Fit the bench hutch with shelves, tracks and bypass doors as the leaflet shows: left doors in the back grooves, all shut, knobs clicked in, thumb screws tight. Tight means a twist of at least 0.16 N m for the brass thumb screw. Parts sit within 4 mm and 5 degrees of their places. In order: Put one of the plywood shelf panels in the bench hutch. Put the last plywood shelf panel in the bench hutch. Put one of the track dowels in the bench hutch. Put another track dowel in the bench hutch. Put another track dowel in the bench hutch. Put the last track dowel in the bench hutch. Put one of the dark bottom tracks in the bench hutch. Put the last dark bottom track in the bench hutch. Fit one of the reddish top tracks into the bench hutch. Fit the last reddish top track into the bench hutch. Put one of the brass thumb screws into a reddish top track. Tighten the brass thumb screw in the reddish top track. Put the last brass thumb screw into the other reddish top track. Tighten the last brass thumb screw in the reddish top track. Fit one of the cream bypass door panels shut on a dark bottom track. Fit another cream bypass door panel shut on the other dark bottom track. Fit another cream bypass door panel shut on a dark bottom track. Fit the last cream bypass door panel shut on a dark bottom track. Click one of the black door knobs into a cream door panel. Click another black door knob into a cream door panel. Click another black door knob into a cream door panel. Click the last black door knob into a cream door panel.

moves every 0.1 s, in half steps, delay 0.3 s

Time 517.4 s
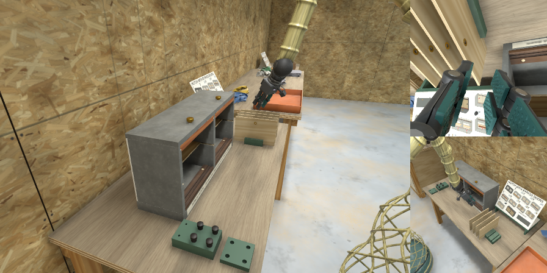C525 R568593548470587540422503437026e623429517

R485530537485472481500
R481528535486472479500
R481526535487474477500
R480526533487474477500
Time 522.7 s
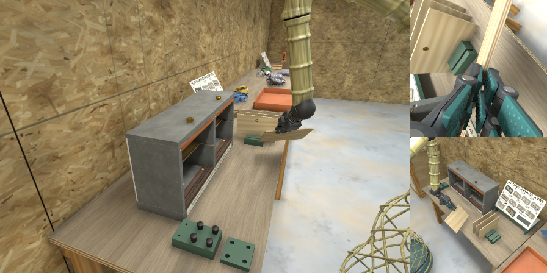C525 R586613503497567574512574434006e571456452

R472498485505492464500
R473498490505492464500
R474500493504492463500
R472500494504492463500
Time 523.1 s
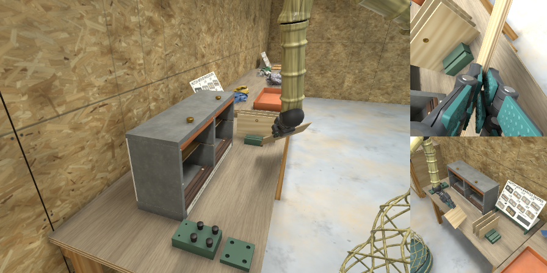C525 R580614498511562578534571438006e569459442

R471500496504490463500
R473498499504490463500
R474500502504490463500
R471502503504492463500
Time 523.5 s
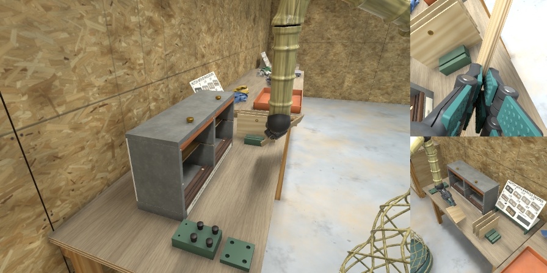C525 R575614497523555580556560443006e567463444

R469504504504492463500
R469506506503490465500
R469506508503490465500
R469508508501490464500
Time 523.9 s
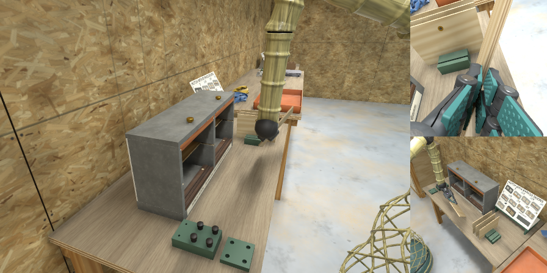C525 R568614497532546583574543448006e565470447

R468510510501490464500
R467512512501490464500
R465512511502490462500
R464514513504490463500
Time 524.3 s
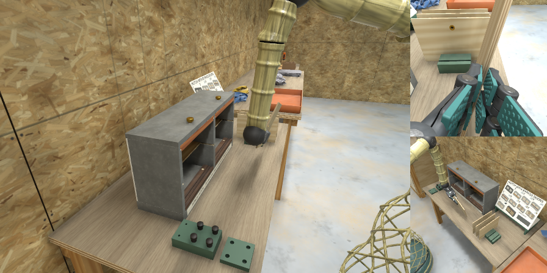C525 R562616499536536586586522454006e563478449

R465518515503492465500
R465520515501492464500
R462520516501492464500
R462522516501492464500
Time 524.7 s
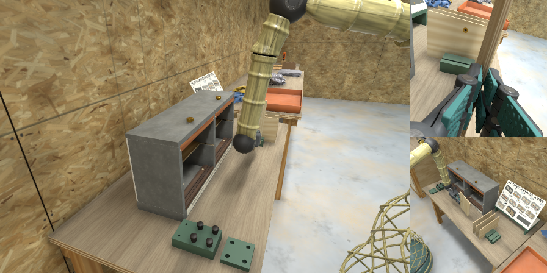C525 R554619501539525589592497460006e560490450

R461522518502492462500
R463522519504492463500
R467522516502494470500e497558489
R473518513501494476500
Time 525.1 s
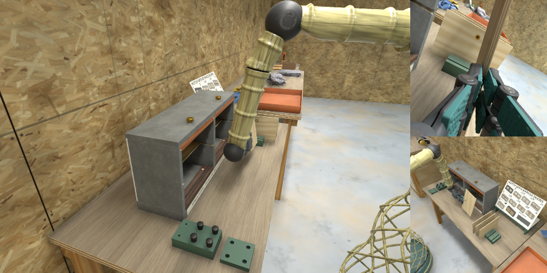C525 R546624505540514591589472465006e559503451

R484508505501496485500
hold
R500498500
hold
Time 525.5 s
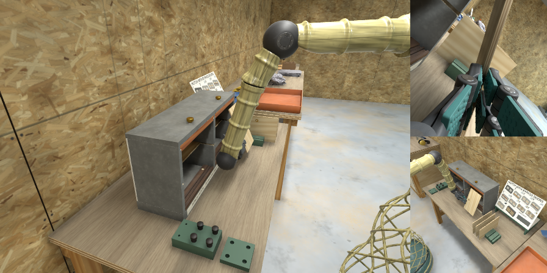C525 R539628508538504592583454468006e559513449

hold
hold
hold
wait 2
R484498505
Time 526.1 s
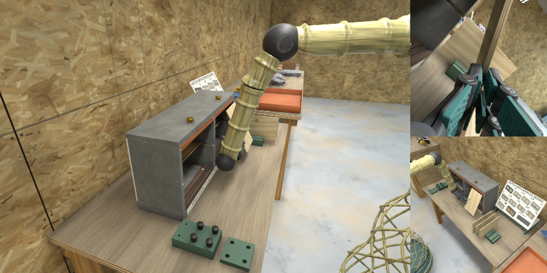C525 R539628508538504592582453468006e559513449

R469498511
R466496514
R471494512503500499500
R484490505
R496490500
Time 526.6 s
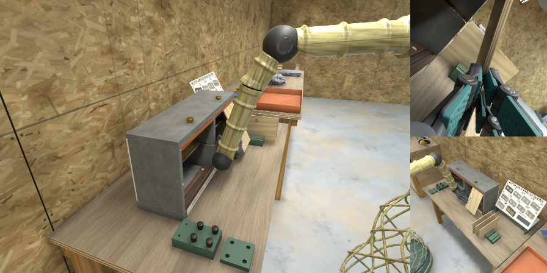C525 R533628510538504592582453468006e559515450

R504492497503500499500
R508496497503502499500
R505496498503500499500
R501496498502498501500
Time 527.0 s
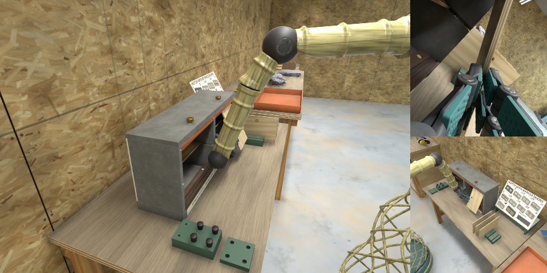C525 R531626511538503592582453468006e559515451

R493498501501492507500
R486502504501488514500
R484504505501484516500
R483504507501482516500
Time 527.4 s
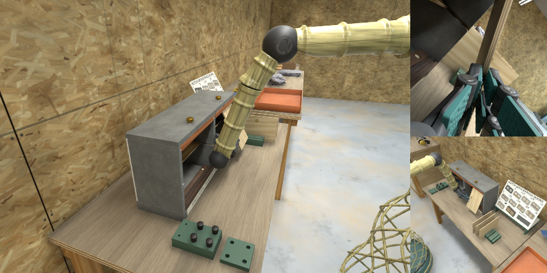C525 R532626511537504593583454469006e559514450

R481504506501480519500
R480502508502478517500
R483500507503478515500
R486500506502482513500
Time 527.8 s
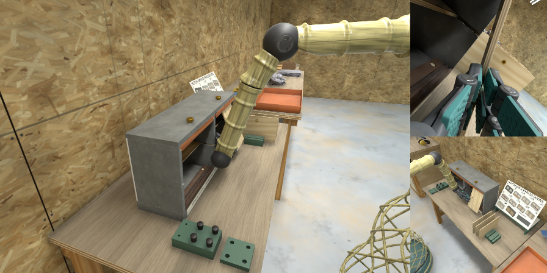C525 R528628512526507596591465478006e559512449

R490500502501488507500
hold
hold
hold
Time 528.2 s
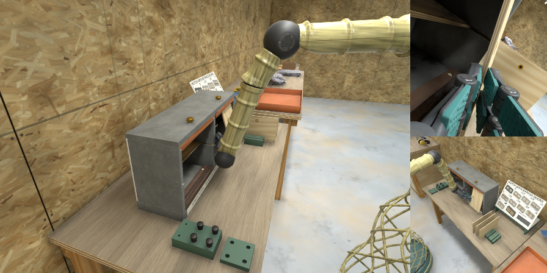C525 R525628513515509598596474487007e559511446

R494498503503490506500e499498484
R486498506505484512500
R482496509505480512500
R480496508506478514500
R477496508508480515500
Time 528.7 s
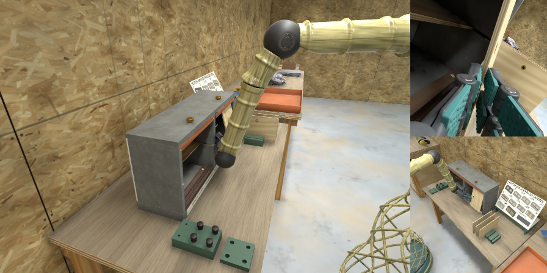C525 R524628514511508599597478491008e558511445

R477498508509480514500
R480500508507480513500
R483500507506482510500
R489500503503488504500
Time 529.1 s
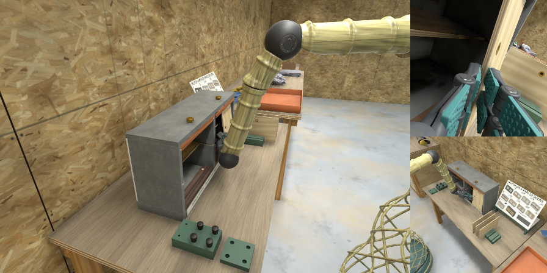C525 R519628516499505600599490502009e558513442

R496500500501492498500
hold
hold
R498500499499498497500
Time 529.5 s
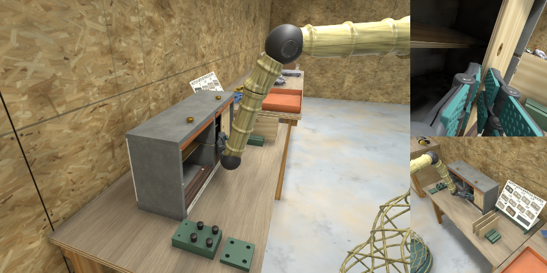C525 R516628517490501599599497510009e558514440

R498500499498498499500
R496500498496498500500
R496500498495498502500
hold
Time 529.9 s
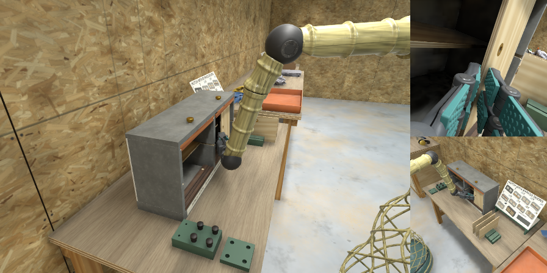C525 R516628517489501599599497511009e558514440

R497502501
hold
R497502501496496500500
hold
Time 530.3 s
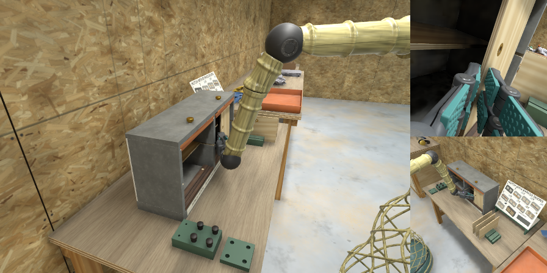C525 R516628516489503599599499511009e558513440

R497502501496498503500
R496502500
hold
hold
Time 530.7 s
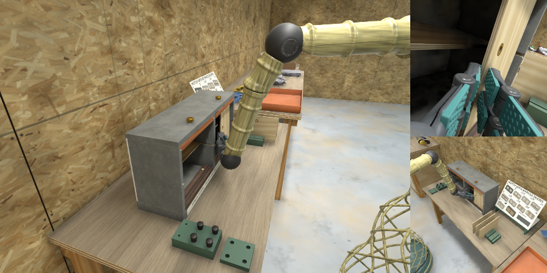C525 R515628516489503599599499511009e558513440

R497498501498496499500
hold
R497500501498498499500
R495500502499498502500
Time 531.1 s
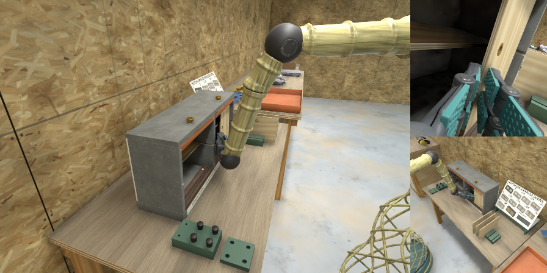C525 R515629516489504599599501511009e558513441

R494500503501498503500
R498502504504498500500
R500504504505496498500
R501506503505496496500
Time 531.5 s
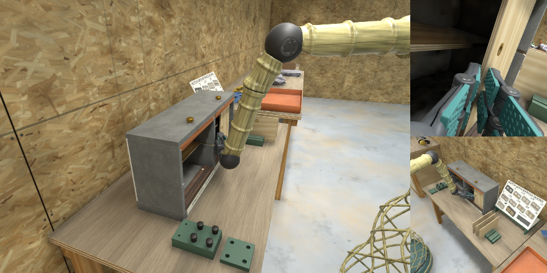C525 R514629517489504599599502511009e558514441

R504506500503498495500
hold
hold
hold
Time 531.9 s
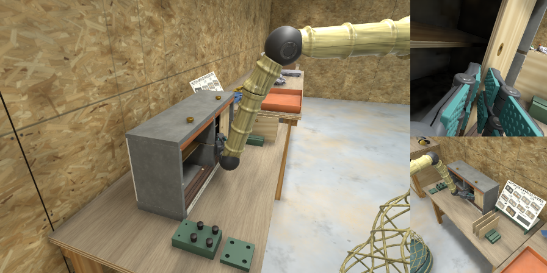C525 R515630517489502599599501511009e558516441

R500500500499498497510
R500500500499498497509
hold
R500500500500500500500
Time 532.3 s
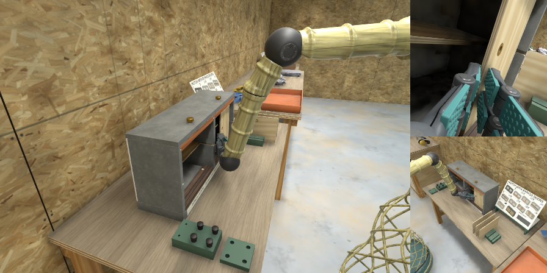C525 R515630517489501599599500511011e559516441

R503500490
R506500476e500500479
R521498473
R548498487
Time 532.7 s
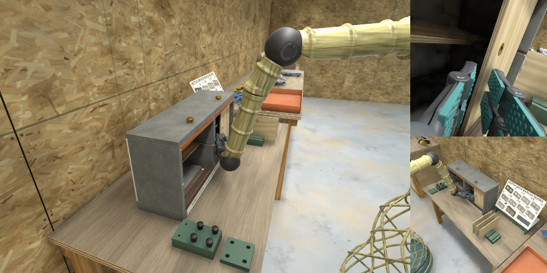C525 R515630517489502599599500511018e558516440

R559498522500498500500
R548498564500494500500
R534498590502494501500
R531500596502494501500
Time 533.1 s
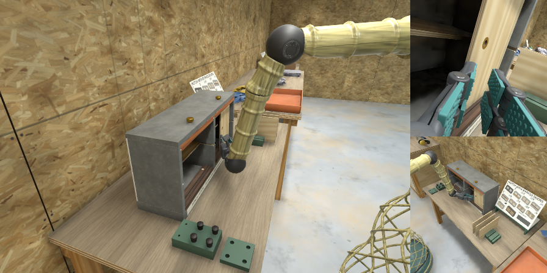C525 R523630515488502599599500512018e558514438

R528498592502494501500e502512539
R530496588501494498500
R517498570501496498500
R496500546500498500500
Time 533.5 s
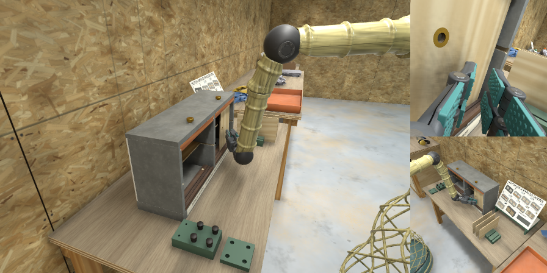C525 R530630535483500599599500517018e559515447

R481500510
R479498475
R475498453
R474498443
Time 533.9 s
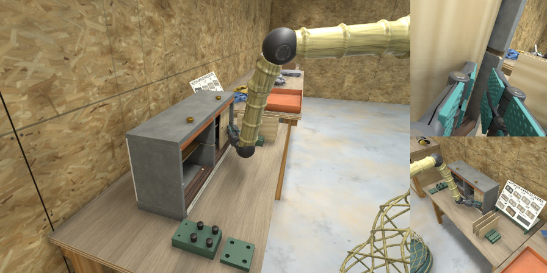C525 R531630545481500598598499519017e559516452

R474498441
R474498441
R474498443
R473498440e498502465
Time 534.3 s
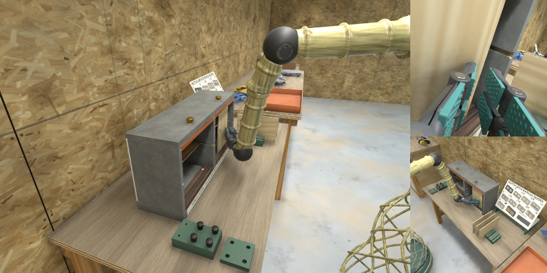C525 R526630535481500598598500519017e559515447

R474498441e499500463
R474498441e500498466
R476498447e500502470
R480500456
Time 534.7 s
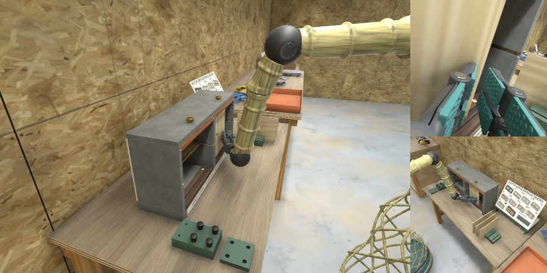C525 R521630523481500598598500519017e558515440

R484500462e500498491
R485498465e499498515
R488498476e500494518
R493498487e500498509
